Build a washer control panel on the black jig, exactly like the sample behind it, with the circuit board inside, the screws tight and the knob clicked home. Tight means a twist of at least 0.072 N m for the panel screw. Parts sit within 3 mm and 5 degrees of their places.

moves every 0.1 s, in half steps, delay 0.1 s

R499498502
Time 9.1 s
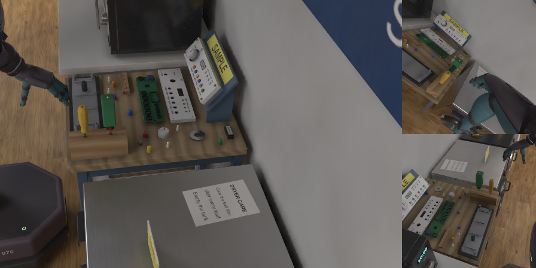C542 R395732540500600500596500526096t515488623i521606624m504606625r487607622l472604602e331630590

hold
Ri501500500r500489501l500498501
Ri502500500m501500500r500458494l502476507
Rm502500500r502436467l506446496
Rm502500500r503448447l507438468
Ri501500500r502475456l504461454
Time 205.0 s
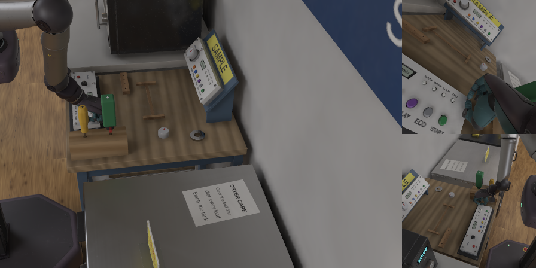C542 R420796594501600501598499520000t517534606i519554608m507543569r490541562l479540556e408667547

Rt500497500i499509500m500500502r500500502l500500502
Rt500500499i499506500r500499503l500499502
Rm500499503l500499503
Rm499500503r500500502
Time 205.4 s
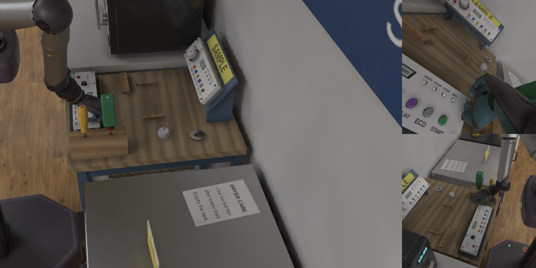C542 R420796594501600501598499520007t517531606i518562608m507543571r490541564l478540557e408667547

Rr500500502
hold
Rm500501501l500500501
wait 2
R497484501
R497470501
R497458501
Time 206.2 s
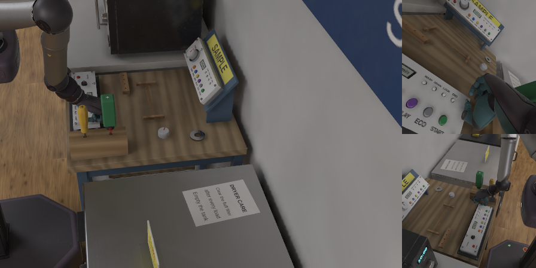C542 R420795594501600501598499520007t517531606i518563608m506544574r490540566l478539560e408666547

R498458499
R498470499
hold
hold
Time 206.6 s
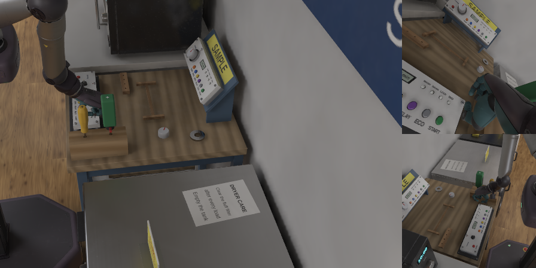C542 R420789594501600501598499520007t517531606i518563608m506544574r490540566l478539560e405659549

hold
hold
Rt501497505i500504506m500500505
Rt500486514i500517515m499501520
Rt500472518i502531516m498529544
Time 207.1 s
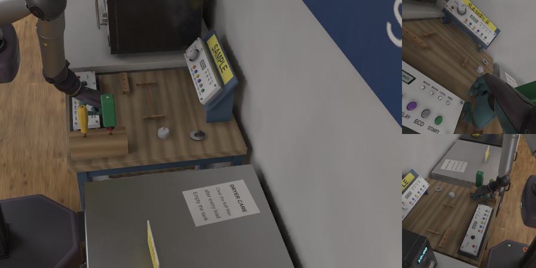C542 R420788594501600501598499520010t518529609i517566612m506543577r490540566l478539560e405658549

Rt500463512i504535509m500554545
Rt499471504i506525501m501554529
Rt498483498m502538508
Ri503504499m501518500
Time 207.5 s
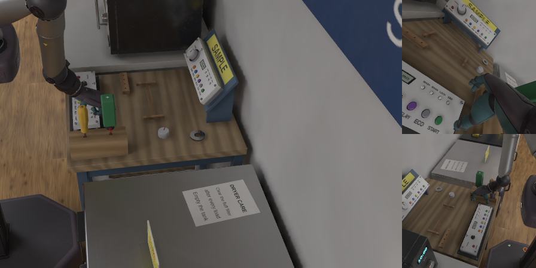C542 R420788594501600501598499520092t517492624i522603625m506595626r490540566l478539560e405658549

hold
Rt499499500m500503500
hold
Rt499504501i500497501m500497500
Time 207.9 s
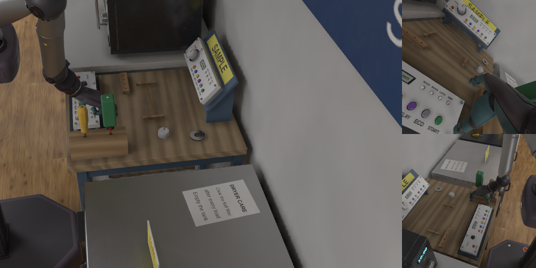C542 R420788594501600501598499520096t515488623i524606624m506606625r490540566l478539560e405658549

R497486501t500517501i500484501m500488500
R497466501t500513501m500488500
R498434499t500513500i500488500m500488500e458424511
R499406497t500505500i500496500m500489500e432392522
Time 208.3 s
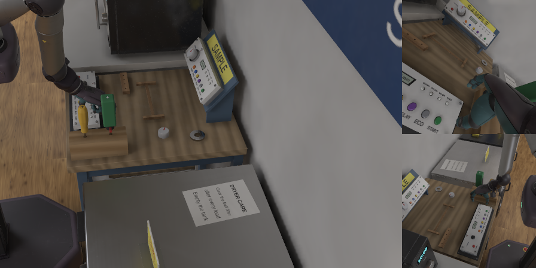C542 R420785594501600501598499520076t515502624i524591625m506595625r490540566l478539560e404655549

R501386494t500506500i500495500m500495500e405368533
R504378490i500496500m500495500e383360545
R508374486t500505500i500499500m500499500r500500499l501500499e362366551
R512374481t500501500i500499500r499500500l501500500e350380553
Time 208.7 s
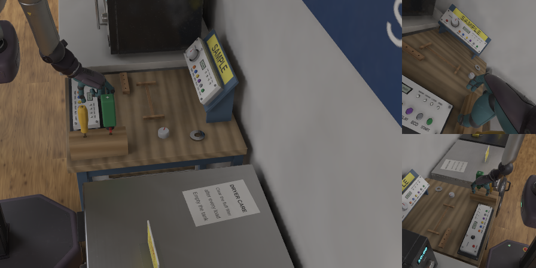C542 R421766593501600501598499520064t515508624i524586625m506587625r490540566l478539560e390635554

R515378472499498502500m500499500e344404542
R521384459
R530404443
R538430432499500502500m500499500
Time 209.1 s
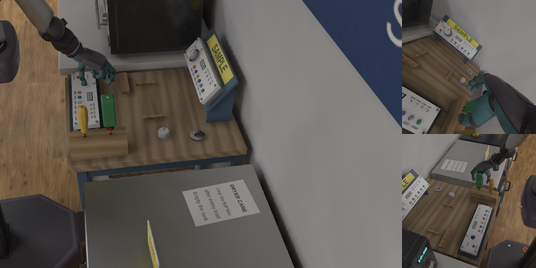C542 R424745588501600501598499521062t515509624i524585625m506586625r490540566l479539560e363617562

R545468424r501500500
R548502422
R541530434
R531542451
